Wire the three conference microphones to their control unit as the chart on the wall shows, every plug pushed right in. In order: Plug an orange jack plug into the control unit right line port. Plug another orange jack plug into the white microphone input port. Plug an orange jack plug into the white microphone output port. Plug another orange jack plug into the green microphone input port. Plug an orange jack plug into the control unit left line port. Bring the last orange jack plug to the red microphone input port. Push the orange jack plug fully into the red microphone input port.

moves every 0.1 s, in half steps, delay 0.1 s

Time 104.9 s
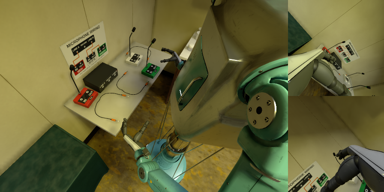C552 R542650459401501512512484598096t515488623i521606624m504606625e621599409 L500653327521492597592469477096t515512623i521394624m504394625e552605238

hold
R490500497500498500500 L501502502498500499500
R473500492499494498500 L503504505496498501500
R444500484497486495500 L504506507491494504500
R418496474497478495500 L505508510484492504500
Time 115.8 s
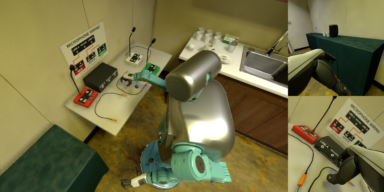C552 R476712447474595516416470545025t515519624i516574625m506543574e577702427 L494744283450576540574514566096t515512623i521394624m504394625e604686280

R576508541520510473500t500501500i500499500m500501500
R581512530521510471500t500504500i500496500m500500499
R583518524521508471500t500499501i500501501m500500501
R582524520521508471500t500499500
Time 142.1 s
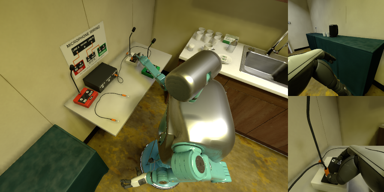C552 R490712532434563541547492588022t515521624i515573626m506543574e556697435 L494744283450576540574514566096t515512623i521394624m504394625e604686280

R477412470497506489500
R479402471496504491500e474482519
R488394478496502491500
R496392486496500493500
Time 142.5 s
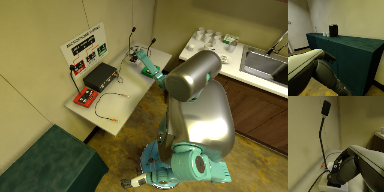C552 R486692526440568542549490586022t515521624i515573626m506543574e550694438 L494744283450576540574514566096t515512623i521394624m504394625e604686280

R506392495496498493500
R518394501498498493500
R534398512497496495500e497456547
R544404519497496497500e506454550
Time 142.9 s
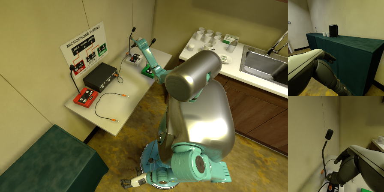C552 R490671526443572540547489587022t515521624i515573626m506543574e546686446 L494744283450576540574514566096t515512623i521394624m504394625e604686280

R557412527499494498500
R568424530499492498500
R580436534498492499500
R590452533498490501500
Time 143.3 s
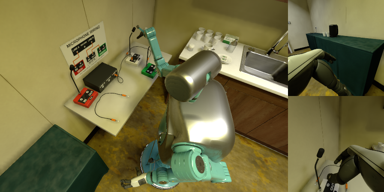C552 R504654532442573536543490590022t515521624i515573626m506543574e550678455 L494744283450576540574514566096t515512623i521394624m504394625e604686280

R597480531498488501500
R600506527499488502500
R593536523499488504500
R582562518499486504500
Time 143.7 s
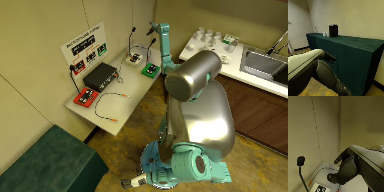C552 R524654538438572529535492594022t515521624i515573626m506543574e557678456 L494744283450576540574514566096t515512623i521394624m504394625e604686280

R567584513499484504500
R553596511500482506500
R540602512500482506500
R532604513500480506500
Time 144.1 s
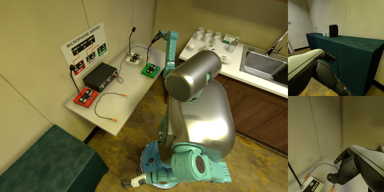C552 R536676541431569519520493598022t515521624i515573626m506543574e562687450 L494744283450576540574514566096t515512623i521394624m504394625e604686280

R523606515502478509500
R518606518501478511500
R513592518501476511500
R510572517504476509500
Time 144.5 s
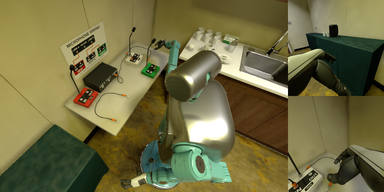C552 R539694544424564508506494600022t515521624i515573626m506543574e567689448 L494744283450576540574514566096t515512623i521394624m504394625e604686280

R508548515504480507500
R507532510500486506500
R505514506
R501504502500498500500
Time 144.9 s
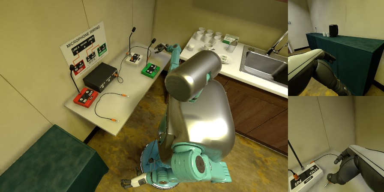C552 R540702546420560500495493600022t515521624i515573626m506543574e570685451 L494744283450576540574514566096t515512623i521394624m504394625e604686280

hold
hold
hold
hold
Le501500484
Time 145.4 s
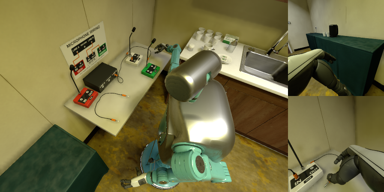C552 R540702546421561500495493600022t515521624i515573626m506543574e570685451 L494744283450576540574514566096t515512623i521394624m504394625e604686280

Le499502475
hold
hold
hold
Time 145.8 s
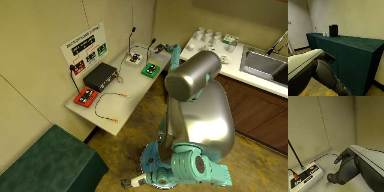C552 R540702546421561500495493600022t515521624i515573626m506543574e570685451 L494744283450576540574514566096t515512623i521394624m504394625e604686277

hold
B500497501
B499489504
B497478508
B496467512
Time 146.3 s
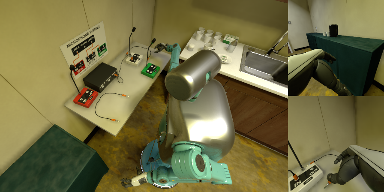C552 R538701549421561500494492600022t515521624i515573626m506543574e570685456 L496744286449576540573513567096t515512623i521394624m504394625e606686281

B496458515
L499500502 B495450518
B494443520
B494438522
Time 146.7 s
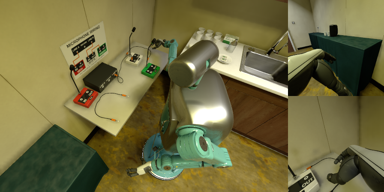C552 R532701568421561495489493599022t515521624i515573626m506543574e569685476 L503744303447576537569513571096t515512623i521394624m504394625e614686304

B494435524
B494434524
B494435524
B494437523
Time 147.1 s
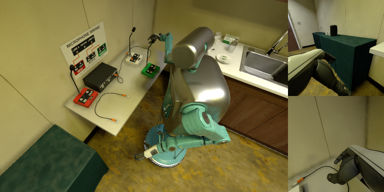C552 R522702593421561490481493598022t515521624i515573626m506543574e565685504 L512744327444576533564514576096t515512623i521394624m504394625e622686335

B495441521
B495447519
B495455517
B496464514
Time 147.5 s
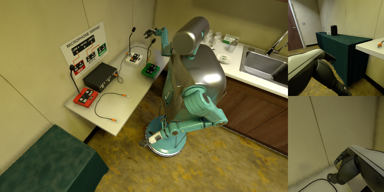C552 R512702613422561485475493597022t515521624i515573626m506543574e560685526 L519744346443576529559514579096t515512623i521394624m504394625e628686361

B497474510
B498484506
hold
hold
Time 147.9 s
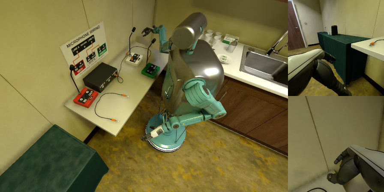C552 R509702619422561483473493596022t515521624i515573626m506543574e559685533 L520744353442576528557514581096t515512623i521394624m504394625e629686370

hold
hold
hold
hold
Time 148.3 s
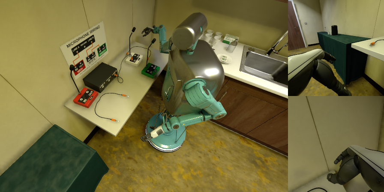C552 R509702619422561483474493596022t515521624i515573626m506543574e559685533 L520744352442576528558514581096t515512623i521394624m504394625e629686369

hold
R490500491501496498500
R476500481502490494500
R457502462505482491500
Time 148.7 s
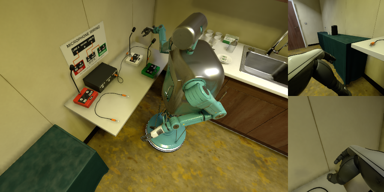C552 R507702617424562481470493595022t515521624i515573626m506543574e558685533 L520744352442576528558514581096t515512623i521394624m504394625e629686370

R443504446505474489500
R430508434505470489500
R423510428505470489500
R420518425504472487500
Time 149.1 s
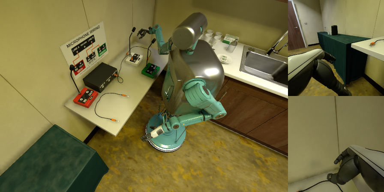C552 R493704603434569470452492587022t515521624i515573626m506543574e554688529 L520744352442576528557514581096t515512623i521394624m504394625e629686370

R419522426504472487500
R423532430506470487500
R425540430505470489500
R432556434505472489500
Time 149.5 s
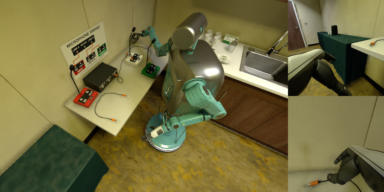C552 R476712585451577460432495573022t515521624i515573626m506543574e549690526 L520744352442576528557514581096t515512623i521394624m504394625e629686370

R440566443505472489500
R456566458506472487500
R470560473506472487500
R483544487503478490500
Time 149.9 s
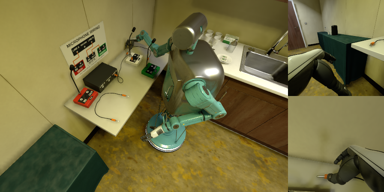C552 R468724577465582455420498559022t515521624i515573626m506543574e544687526 L520744352442576528557514581096t515512623i521394624m504394625e629686370

R493530494502486494500
R498514499
R500506500501498498500
hold
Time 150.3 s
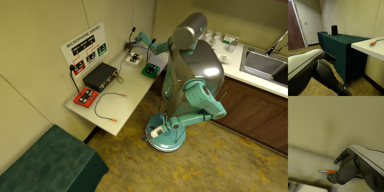C552 R468728576470584454416500554022t515521624i515573626m506543574e542685528 L520744352442576528558514581096t515512623i521394624m504394625e629686370

hold
R500514500502502501500t500502500i500497500
R500528500t500504500i500495500
R501530498500502500500t500504500i500495500
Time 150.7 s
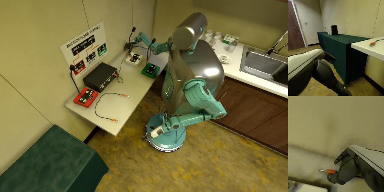C552 R468731576470584454416500554020t515523624i515571626m506543574e542685527 L520744352442576528558514581096t515512623i521394624m504394625e629686370

R500522500t500504500i500494500
Rt500503500i500494500
R500504500t500503500i500494500
Rt499503500i500494500
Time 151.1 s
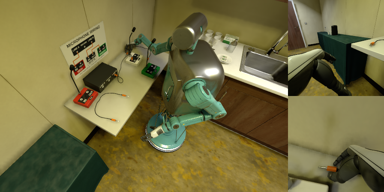C552 R468734576470584454416500555013t516526624i516564626m506543574e541685528 L520744352442576528558514581096t515512623i521394624m504394625e629686370

Rt499504500i500494500
Rt499504500i500493499
Rt499504500i500493499
Rt499504500i501494500
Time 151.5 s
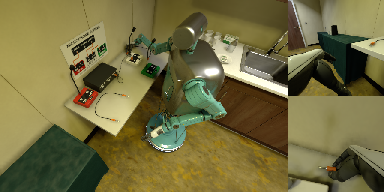C552 R468734576470584454416500555006t516530624i516558626m506543574e541685528 L520744352442576528558514581096t515512623i521394624m504394625e629686370

R500504500t500503499i501497499
Rt500511497i502490496m500500498
Rt501518494i503483492m500500497
Rt501520493i503483492m500500497
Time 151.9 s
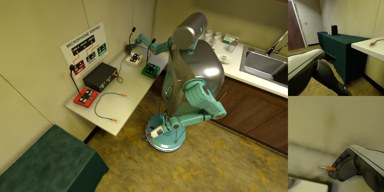C552 R468734576470584454416500555004t517531624i517555625m506543572e541685528 L520744352442576528558514581096t515512623i521394624m504394625e629686370

Ri503483492m500500497
R500498500504498501500t501521493i503482492m500500497
R501490498508494500500i502481492m500500497
R502476499516490503500t500517495i500484494m500500497
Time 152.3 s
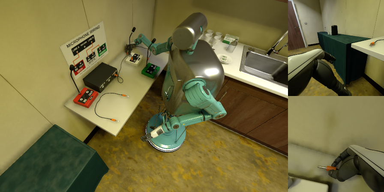C552 R468733576471585456415498553002t515532624i523555625m506543569e542685527 L520744352442576528557514581096t515512623i521394624m504394625e629686370

R506460500524484503500t501510497i495489496m500500497
R512450501530480505500t505508498i495491496m500500497
R515442504532478505500i499491497m500500497
R520440504531478507500t504511497e521510498
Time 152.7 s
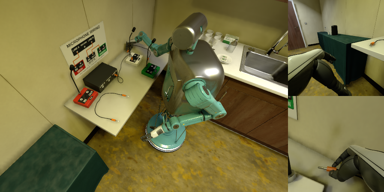C552 R470724577473592471410486540004t517531624i516556625m506544565e547688526 L520744352442576528557514581096t515512623i521394624m504394625e629686370

R522438504531480507500t501510497i501492497m500501498
R523440500532480505500t500510497i501490496
R525442499532480505500t500509498i501491497m500501499
R528444498534480506500t500510497
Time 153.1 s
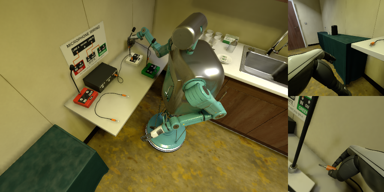C552 R475711578471595489406474522004t518531624i516556625m506545563e552690526 L520744352442576528558514581096t515512623i521394624m504394625e629686370

R528444496533482508500t500512497i502488496
R529446492531482507500t500510497i502490496
R533448487532482505500t500512496i502488495
R535452479534482506500t500514496i502486495
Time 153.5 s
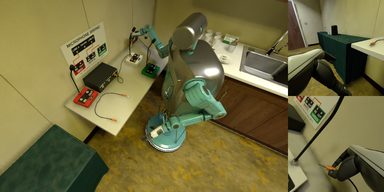C552 R481699578467594508406467502004t518531624i516556625m506545563e559692526 L520744352442576528557514581096t515512623i521394624m504394625e629686370

R538458471534484506500t500516495i502485494
R536472461534484506500t500518494i503483493
R534484449534484506500t501520493i504481491e537530459
R528500441534484506500
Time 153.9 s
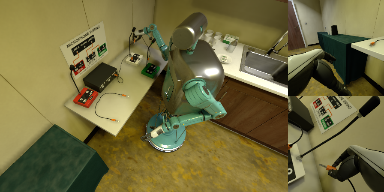C552 R489692570460588527408464482003t517532624i516555625m506545563e568697520 L520744352442576528557514581096t515512623i521394624m504394625e629686370

R522516440534484506500
R514530444534484504500t500520493
R508542450534484504500t500517495i503484494
R501552461534486504500t499511497i502490497
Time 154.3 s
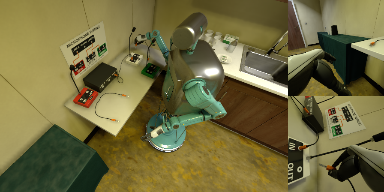C552 R492697559453577544413468463004t517532624i516555625m506545563e577703507 L520744352442576528557514581096t515512623i521394624m504394625e629686370

R494558471534486504500t499509498i501492498e544510450
R490558483536486504500i501491497e557496477
R492552491536486504500e559486496
R495540496530488503500t500510497i502490496e543486502
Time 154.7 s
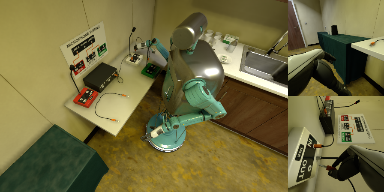C552 R490708556446562557418477447004t517531625i516556626m506545563e588703501 L520744352442576528557514581096t515512623i521394624m504394625e629686370

R498526499522492502500t500509497i501491497e528490504
R500514500514496502500e518494503
R500506500e510496503
hold
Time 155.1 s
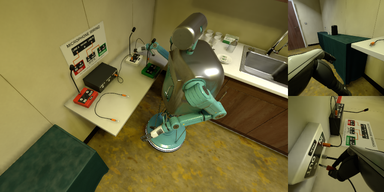C552 R490712556443554561420482442004t517531624i516556626m506545563e592702501 L520744352442576528558514581096t515512623i521394624m504394625e629686370

hold
hold
R500504500509500492500
R498510499517500484500
R499510498514500487500
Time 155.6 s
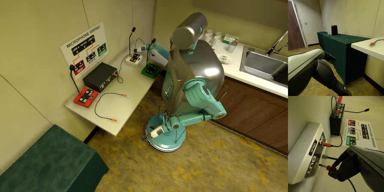C552 R490712556445554564420487441004t517531624i516556626m506545563e592702502 L520744352442576528558514581096t515512623i521394624m504394625e629686370

R501510498
R500510500
R500512500
R500512500
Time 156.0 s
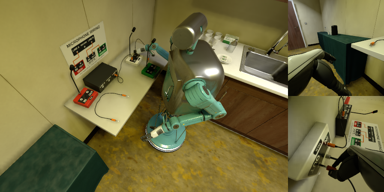C552 R490715556447553566420493441004t517531624i516556626m506545563e592702501 L520744352442576528557514581096t515512623i521394624m504394625e629686370

R500512500
hold
R500502500
hold
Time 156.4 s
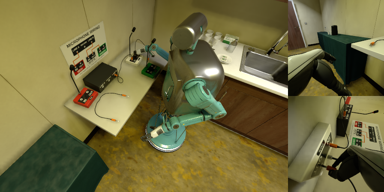C552 R490716556447553566420493441004t517532624i516556626m506545563e592702501 L520744352442576528558514581096t515512623i521394624m504394625e629686370

hold
R500504500t499512497i502487495
R500508500t499513496i502486494
R500514500t500514496i503485494
R500518500t501518494i503483493
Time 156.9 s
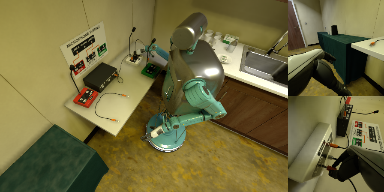C552 R490717556447553566420493441004t515532624i516556625m506545563e592702501 L520744352442576528557514581096t515512623i521394624m504394625e629686370

R500524500t502521493i504480492
R502524501t502523492i504477490e507496504
R502528501t503526490i505474488e512492510
R499530502t506528488i506471485e511492512
